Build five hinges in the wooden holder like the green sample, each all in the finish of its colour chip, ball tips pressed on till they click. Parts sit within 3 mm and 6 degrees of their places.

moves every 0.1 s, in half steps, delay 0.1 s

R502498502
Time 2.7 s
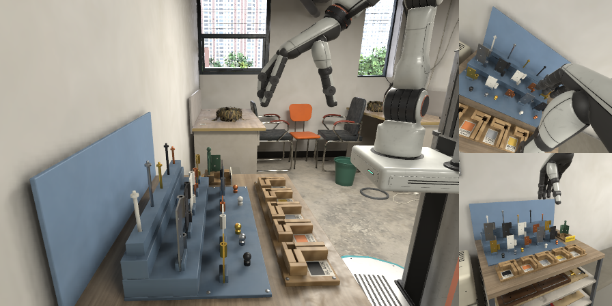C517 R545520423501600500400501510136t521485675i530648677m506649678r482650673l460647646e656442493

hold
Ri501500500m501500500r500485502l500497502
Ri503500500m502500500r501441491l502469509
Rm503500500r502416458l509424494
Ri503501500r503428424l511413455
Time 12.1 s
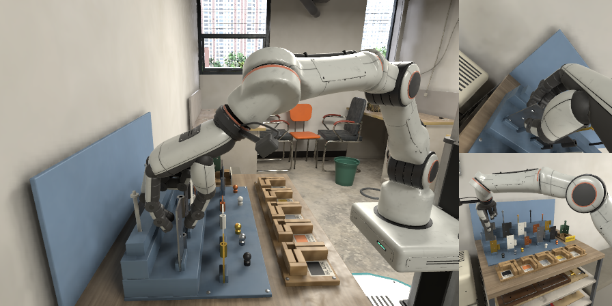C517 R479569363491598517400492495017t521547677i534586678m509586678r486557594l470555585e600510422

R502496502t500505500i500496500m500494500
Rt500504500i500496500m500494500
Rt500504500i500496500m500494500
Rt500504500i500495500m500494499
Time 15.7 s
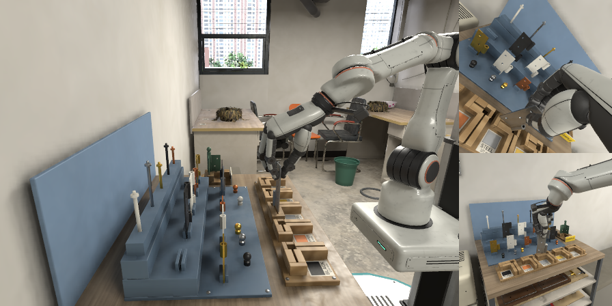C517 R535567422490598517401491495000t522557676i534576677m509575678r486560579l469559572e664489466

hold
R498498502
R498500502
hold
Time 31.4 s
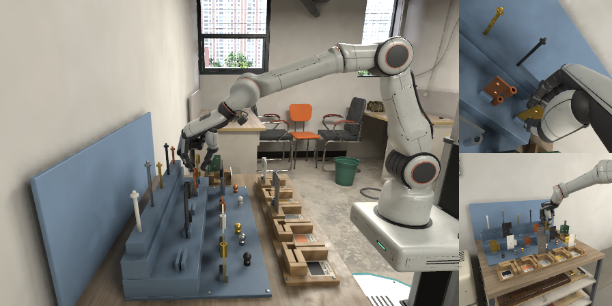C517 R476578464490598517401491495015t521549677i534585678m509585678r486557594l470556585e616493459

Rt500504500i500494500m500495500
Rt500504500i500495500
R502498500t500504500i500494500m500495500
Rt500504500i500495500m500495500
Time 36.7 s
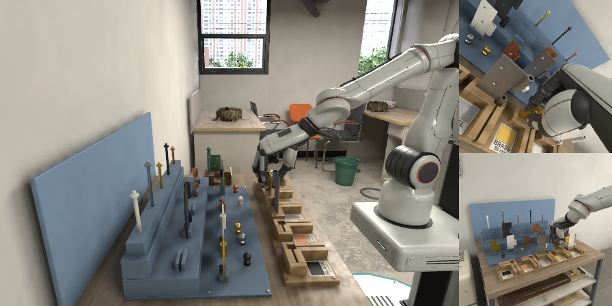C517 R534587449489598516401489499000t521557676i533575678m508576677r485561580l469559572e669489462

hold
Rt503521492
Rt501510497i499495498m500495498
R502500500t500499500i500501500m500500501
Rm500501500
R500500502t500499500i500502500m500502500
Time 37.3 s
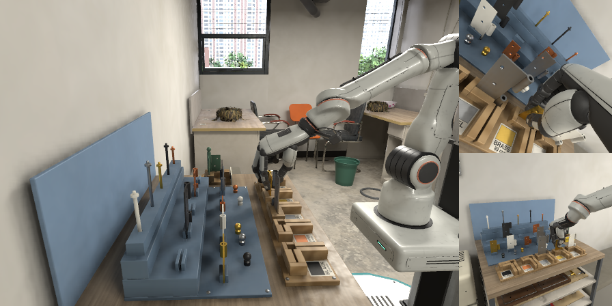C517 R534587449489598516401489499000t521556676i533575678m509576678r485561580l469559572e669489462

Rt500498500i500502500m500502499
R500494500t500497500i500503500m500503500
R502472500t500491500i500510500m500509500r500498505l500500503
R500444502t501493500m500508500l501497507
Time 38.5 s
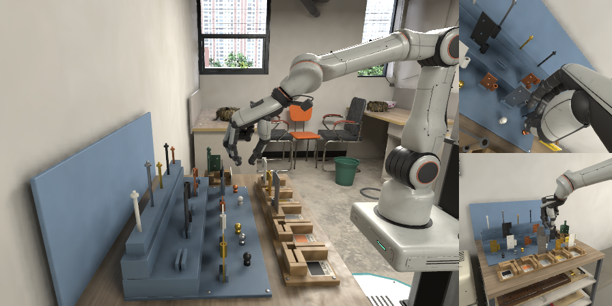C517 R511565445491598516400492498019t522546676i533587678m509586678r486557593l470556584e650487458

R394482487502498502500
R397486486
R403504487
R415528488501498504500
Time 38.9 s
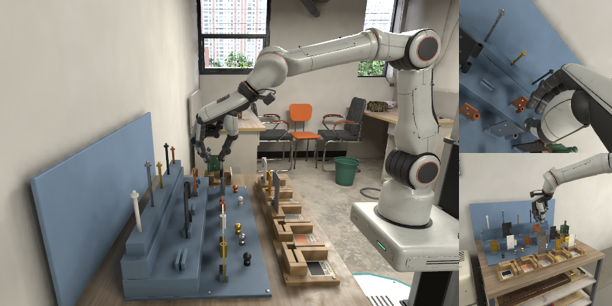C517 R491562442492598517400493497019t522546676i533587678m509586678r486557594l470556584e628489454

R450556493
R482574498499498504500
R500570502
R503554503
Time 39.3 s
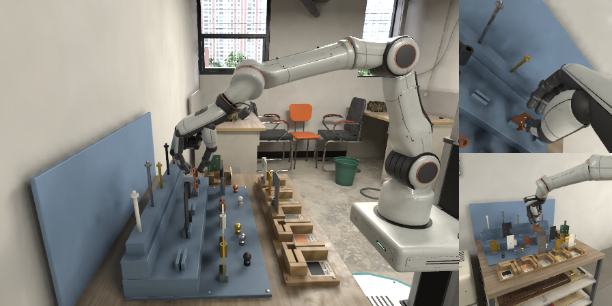C517 R476572439492598517400493495019t522546676i533587678m509586678r486557594l470556584e615494452

R503526503
hold
R502498500
hold
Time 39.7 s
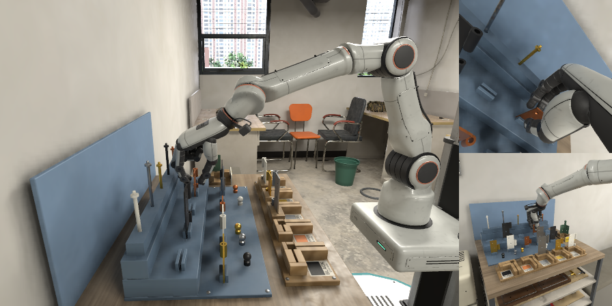C517 R476579440491598517400491495019t522546676i533587678m509586678r486557594l470556584e614494452

Rt500502500i500496500m500498500
Rt500504500i500494500m500495500
hold
Rt500504500i500494499m500495500
Rt500504500i500494499m500495500
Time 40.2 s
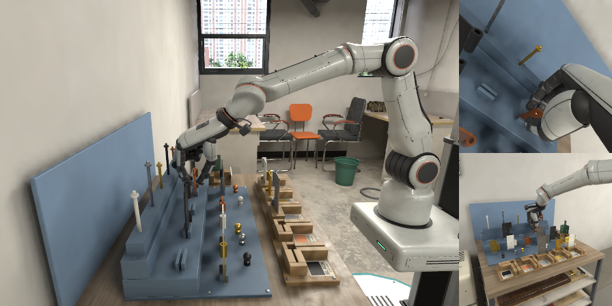C517 R476579439490598517401491495011t522549676i534582678m509582678r486557594l470556584e614494452

Ri500494500m500495500
Rt499504500m500495500
Rt499504500i500496500m500495500
Rt499500500i500499500m500499500
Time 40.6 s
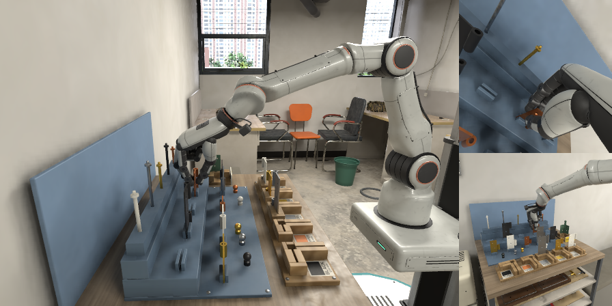C517 R476579439490598517401491495002t522553677i534576678m509577678r486557594l470556584e614494452

Rt501508497i499495498m500497498r500500498l500500499
Rt502517494i498491497m499494496r500500496l500500496
Rt503523491i497488495m499490494r500500496l501500496
Rr500500496l501501496
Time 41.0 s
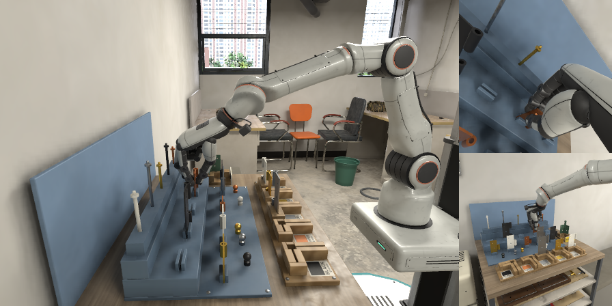C517 R476580439491598517401491495000t521555676i534574678m509575677r486557592l470556583e614494452

R502494502t503522492i497488495m500490495r500500496l501501496
R502486502r500500496
R502464500r500501496l500501497
R504440499r500501496l500501497
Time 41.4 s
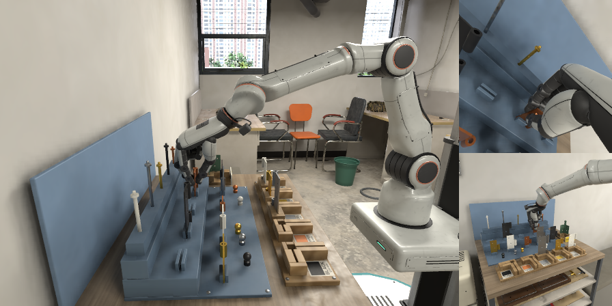C517 R476579440491598517401491495000t522556676i534574678m509575677r486557587l470557578e615494452

R509414496
R519404490r500501496l500501497
R542412474
R564434459
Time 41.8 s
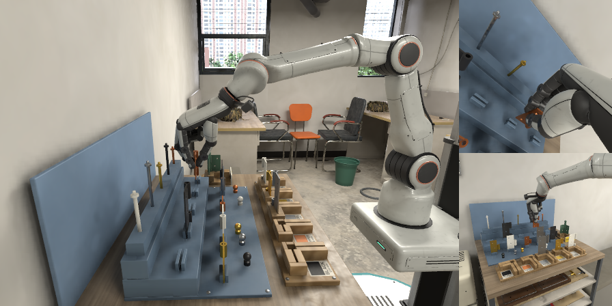C517 R478563438490598517401491495000t522556676i534574678m510575677r486558583l470558575e619492453

R581466446r499502498l500501499
R586494441
R589510439
R591514438r500502499
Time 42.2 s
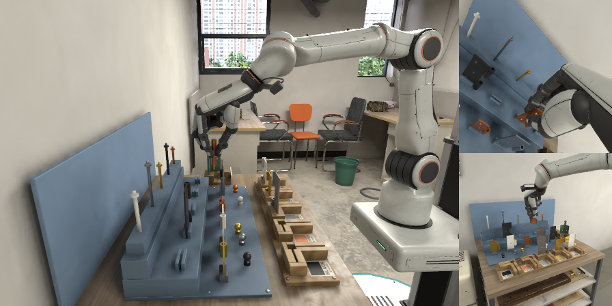C517 R491554429489598517401490495000t522556676i534574678m510575677r486559580l469559573e632488453

R591514438
R591516438
R591516440
R590520442
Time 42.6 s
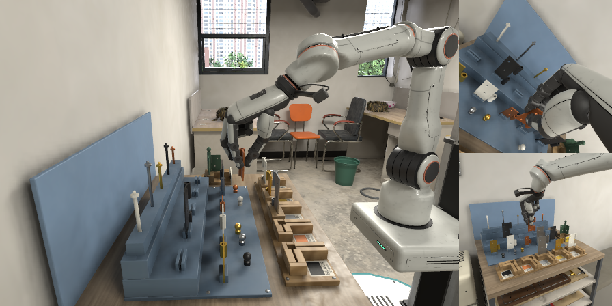C517 R513557414489598517401490495000t522556676i534574678m510575677r486561579l469560572e645487456

R586534443
R575548449
R555562463
R533566479
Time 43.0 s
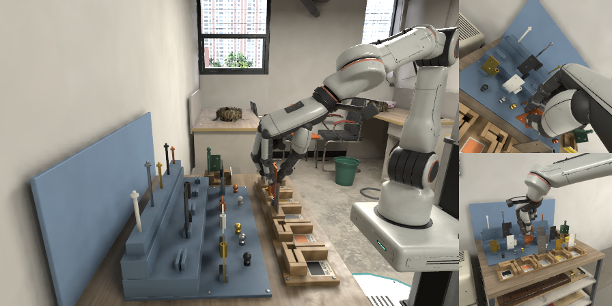C517 R531564402489598517401490495000t522556676i534574678m510575677r486561579l469560572e652487460

R514562491
R507548497
R502526502
R502508502
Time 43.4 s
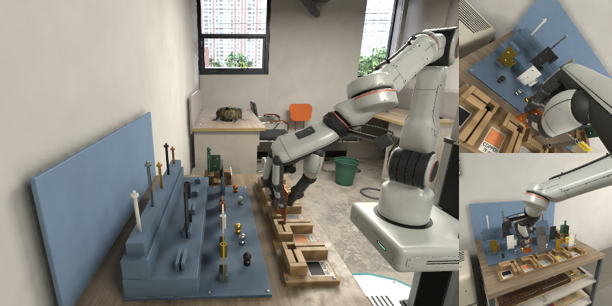C517 R535576399490598518401491495000t522556676i534574678m510575677r486561579l469560572e650487459

hold
hold
hold
R500502502500502500500
R500508502500504500500
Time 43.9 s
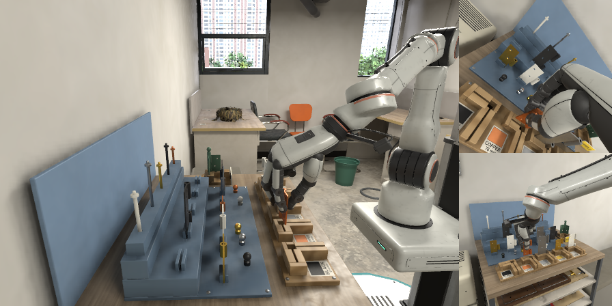C517 R536578399491598517400491495000t522556676i534574678m510575677r486561579l469560572e650487459

R502510502500506500500
R502510502500506500500
R500510502
R500510502t504522492
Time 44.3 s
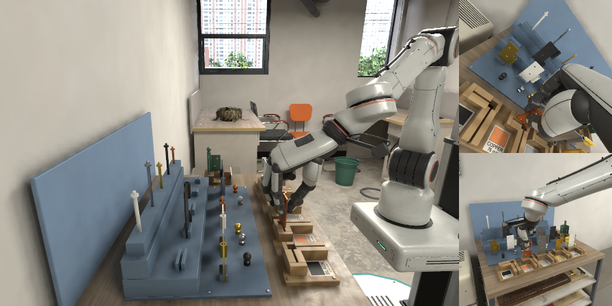C517 R535581399491598518400491499000t522556676i534574678m510575677r486561579l469560572e648487458

R502508502
R502508502
R502510500
R502510500
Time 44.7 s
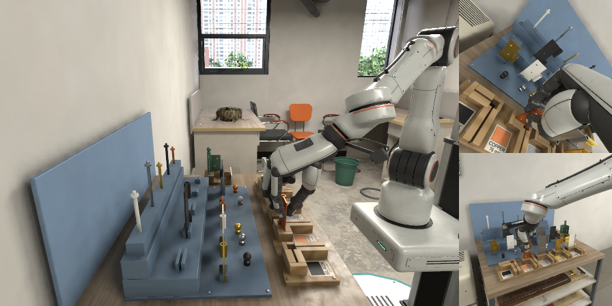C517 R535583399491598518400491499000t522556676i534574678m510575677r486561579l469560572e648487457

R502510502
R502510502
R500510502
R500508502
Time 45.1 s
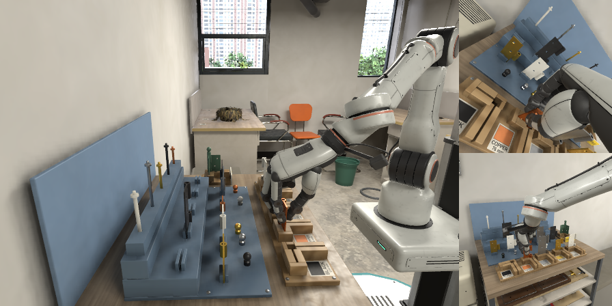C517 R536586399491598518400491499000t522556676i534574678m510575677r486561579l469560572e647487457

R500508502
R502510500
R502510500
R502508502
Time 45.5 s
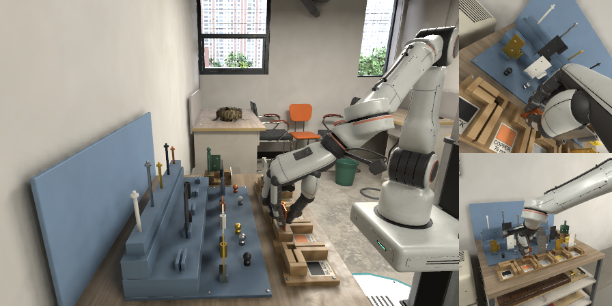C517 R535588399491598518400491499000t522556676i534574678m510575677r486561579l469560572e646487456

R502504502
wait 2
Rt502511497i498494498m499495498
R500498500t501500500i500499500m500499500
Rt500499500i500501500m500501500
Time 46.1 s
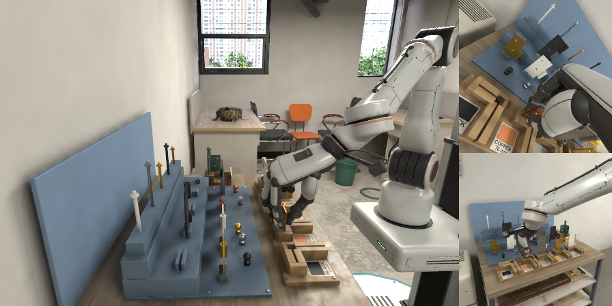C517 R535589399491598518400491499000t522555676i534574678m509575677r486561579l469560572e646487456

Rt500499500i500502500m500502500
Rt500499499i500503499m500503499
R502494502t500498500i500503500m500503500
R502472502t500491500i500511500m500509500r500498505l501497503
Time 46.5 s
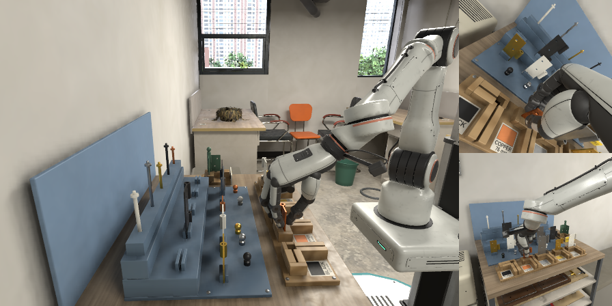C517 R535589399491598518400491499003t522553676i534576678m510578677r486561579l469560572e646487456

R500446502t500492500l500498504
R492420500t500496500r500497510l501497508
R478410499l500499505
R446426492r500500505
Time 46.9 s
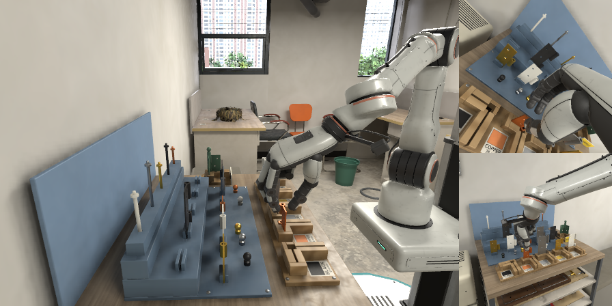C517 R534576399491598518400491499019t522546676i534587678m510586677r486558587l469557579e648487458

R415454488500498500500r500500503l500500502
R399470484r500500503l501500502
R397470484500498500500l501500502
R397470484500498502500r500500502l501500502
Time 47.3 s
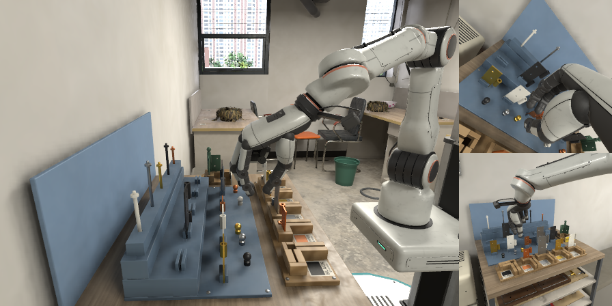C517 R516566395492598518400492498019t522547676i534587678m510586677r486557592l469556582e639488451

R397472484l500500502
R397470484499498504500
R397472484499498504500l500499501
R399478484
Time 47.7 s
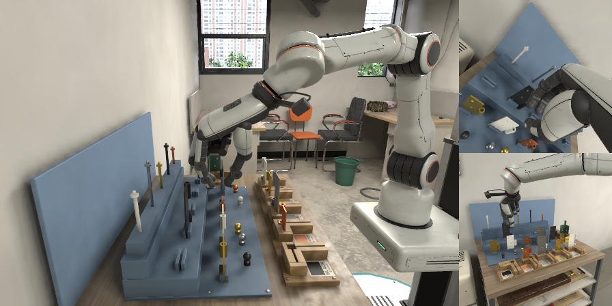C517 R494560391493598518400493497019t522547676i534587678m510586677r486558593l469556584e622492442

R407492486499498504500
R442528492
R478562499
R498566502
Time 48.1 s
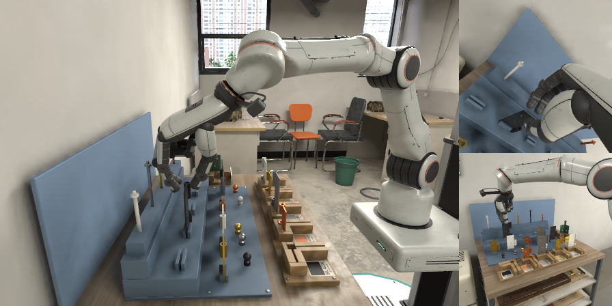C517 R478562388492598518400493496019t522547676i534587678m510586677r486558593l469555584e607501434

R502550500
R502526500
hold
hold
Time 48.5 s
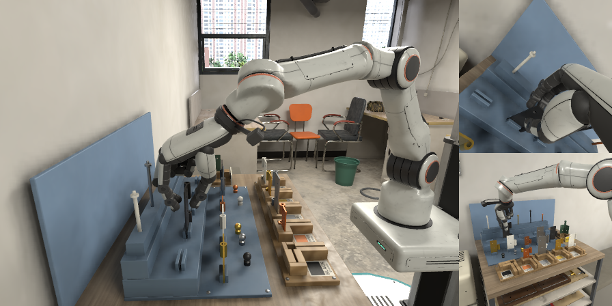C517 R478572388491598518400492496019t522547676i534587678m510586677r486558593l469555584e606501434

hold
Rt500502500i499497500m499498500
Rt500504500i499495500m499496500
Ri500495500m500496500
Rt500503500i500495500m500496500
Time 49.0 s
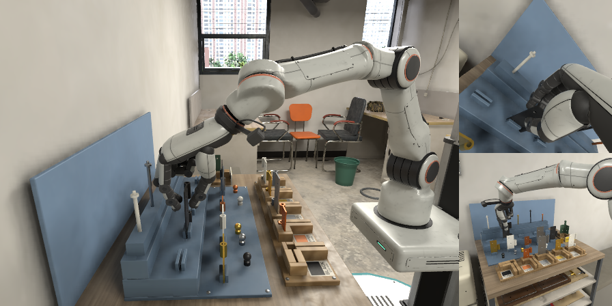C517 R478572388491598517400491496013t522549676i533584678m509584678r486558593l469555584e607501434

Rt500503500i500495500m500496500
Rt500503500i500494500m500496500
Rt499503500i500494499m500496500
Rt499503500i500495499m500496500
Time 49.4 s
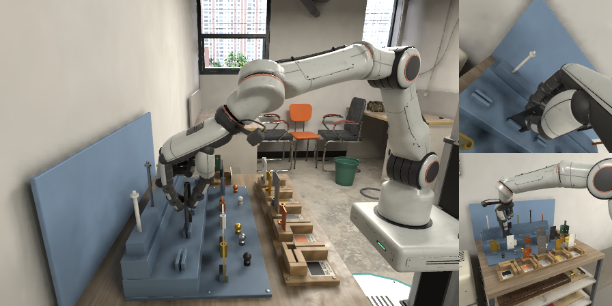C517 R478572388491598517400491496004t522553676i534577678m509579678r486558593l469555584e607501434

Rt500504500i500497500m500496500
Rt500503499i499499499m500499499
Rt501511496i498495498m500496498r500500497l501501498
Rt502520493i497491496m499492496r500500496l501501496
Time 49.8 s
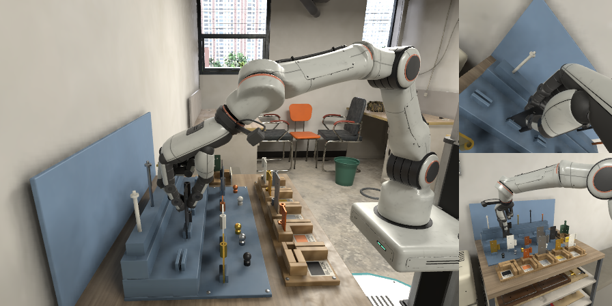C517 R478571388491598517400491496000t521554677i534575678m509576678r486558593l469555584e607501434

R502494502t502521492i498489496m499491495r500500496
R503486503t502521492i498488496m499490495r500500496l501501496
R503462503r500500496l501501497
R508436502r500500496l501501497
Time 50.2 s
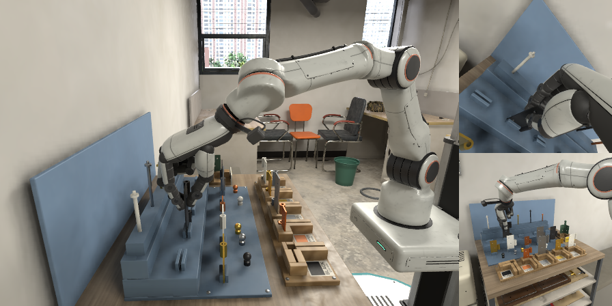C517 R478570388491598517400492496000t521556676i534574678m509575677r486557588l470557579e607501435

R521414496r499501496l500501497
R543410491
R571432483r500501496l500501497
R595468478
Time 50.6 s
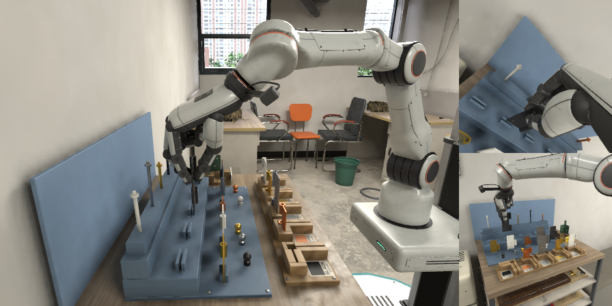C517 R484553387490598517401491496000t521556676i534574678m509575677r486558584l470558576e611498436

R608498472t503521492r500501497l500501497
R610514473
R608524472500500498500r499502498
R606526474
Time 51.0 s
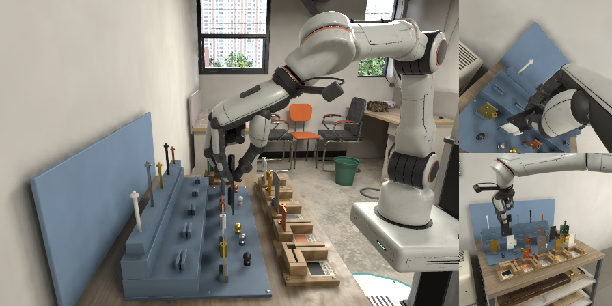C517 R506554381489598517401490496000t521556676i534574678m509575677r486559581l469559573e626492440

R608526472
R606528474
R593536477
R571546483
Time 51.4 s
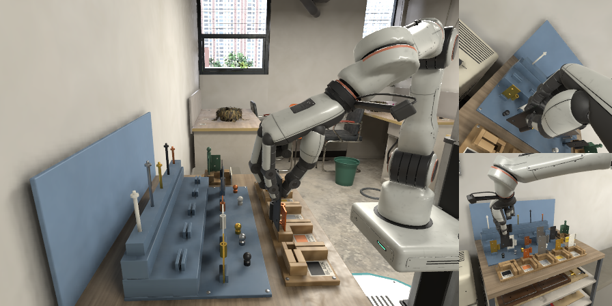C517 R529560375489598517401489496000t521556676i534574678m509575677r486560580l469559573e637488446

R543550491
R517546498
R504528501498500498500
hold
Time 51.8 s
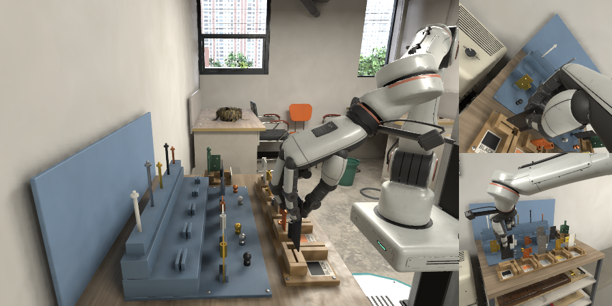C517 R536570373490598517401490496000t521556676i534574678m509575677r486560580l469559572e640488447

hold
hold
hold
R502502500500502500500
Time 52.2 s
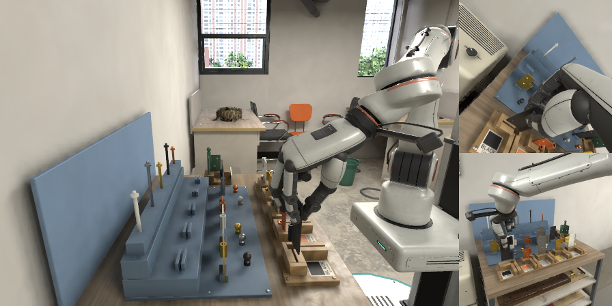C517 R536570373490598517401491496000t521556676i534574678m509575677r486560580l469559572e640488447

R502506500502506500500
R502510500502508500500
R502510502500506502500
R502508502
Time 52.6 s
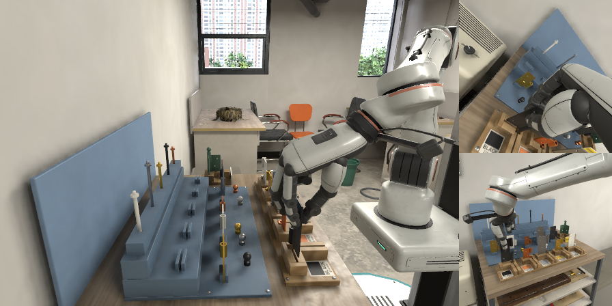C517 R537572372491598518400491500000t521556676i534574678m509575677r486560580l469559572e639488446

R502506502
R500508502
R500508502
R502508502
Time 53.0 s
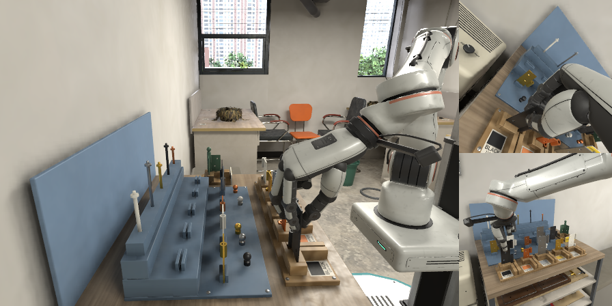C517 R536575373490598517400490501000t521556676i534574678m509575677r486560580l469559572e638488445

R502508502
R502510500
R502510500
R502508502
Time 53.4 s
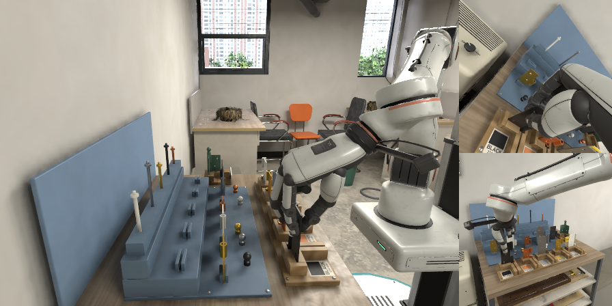C517 R536577373490598517401490500000t521556676i534574678m509575677r486560580l469559572e638488445

R502508502
R502510502
R502510502
R500508502
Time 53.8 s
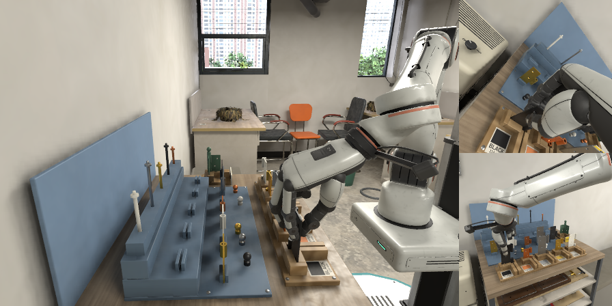C517 R537580373490598517401490500000t521556676i534574678m509575677r486560580l469559572e638489444

R500506502
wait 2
Rt502511497i498494498m500495498
R502498502t500499500i500499500m500499500
Ri500501500m500501500
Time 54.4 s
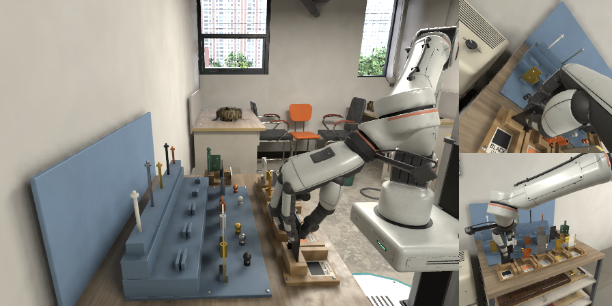C517 R536581373490598517401490500000t521556676i534574678m509575677r486560580l469559572e637489444

Rt500499500i500502500m500502500
Rt500499500i500503500m500503500
R500494502t500498500i500503500m500503500
R500472502t500492500i500512500m500508500r500500504l501498503
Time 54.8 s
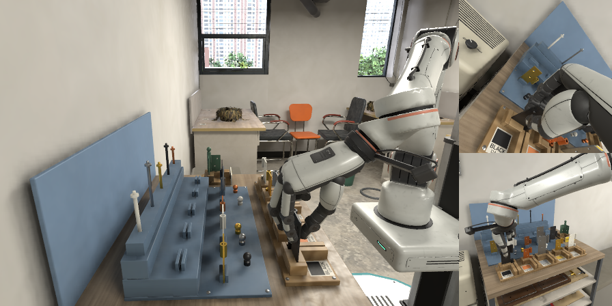C517 R536581373490598517401490500003t521553676i534577678m509578678r486560580l469559572e637489444

R498444502t500493500i500510500r500498505l501496505
R488424499498500500500t500495500m500506500r500496506l501497508
R472424498494500499500r500498507l500499504
R440458493492498498500r500499506l500500503
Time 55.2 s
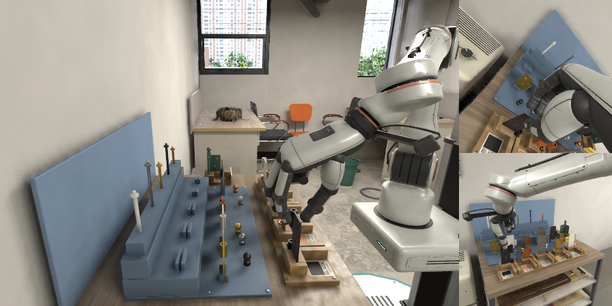C517 R534568372490598516400490501019t521546676i534587678m509586677r486557586l470555579e638488446

R409496486490496500500r500501505l501500502
R395522485488496499500r500500503l501499504
R392524487485496501500r500500503l501500502
R401528487485496501500l500500503
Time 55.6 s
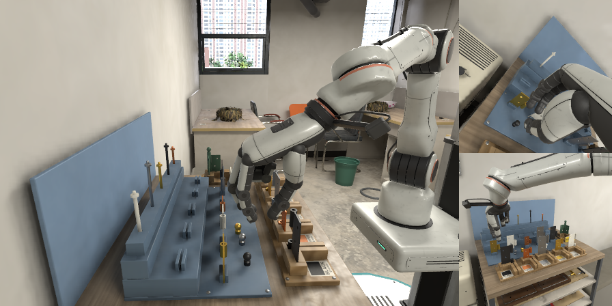C517 R515568368492599509400492499019t521546676i534587678m509586677r486557592l470555583e630491440

R408538488485496503500
R442558494489496504500
R478574499
R500570500
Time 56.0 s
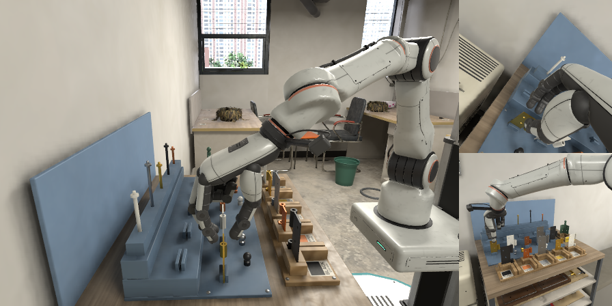C517 R499578366493600501400493496019t521546676i534587678m509586677r486557594l469555585e618496434

R504552501497500503500
R504528501
hold
hold
